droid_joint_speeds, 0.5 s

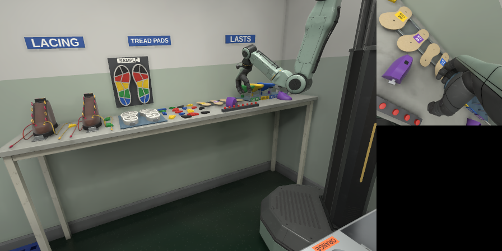R joints 27 5 123 -21 -104 7, 435 -254 918, -28 -3 -96, 64 -75 -17, 65, tips 20 14 149, 31 98 150, 8 98 150, -14 48 80. Torso joints 671. Base. Camera 292 1084 1111, 38 -87 -31, -92 -38 -7

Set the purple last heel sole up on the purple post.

[0.03, -0.01, 0.12, 0.50, 0.02, -0.96, 0.43, 0.000, 0.000, 0.000, 0.000, 0.000, 0.000, 0.000, 0.000, 0.000, 0.000, 0.000, 0.000, 0.000, 0.000, 0.000, 0.000]
